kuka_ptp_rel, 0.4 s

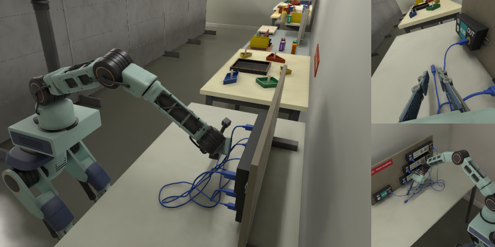R joints 11 63 17 67 42 66 60, 637 201 55, -7 80 -60, 100 8 -1, 28. Torso joints 302. Base. Camera 845 -712 666, -32 82 -48, 93 38 2

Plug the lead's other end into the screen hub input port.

PTP_REL {A1 -1.98, A2 0.86, A3 0.83, A4 2.61, A5 1.53, A6 -5.48, A7 -0.94}
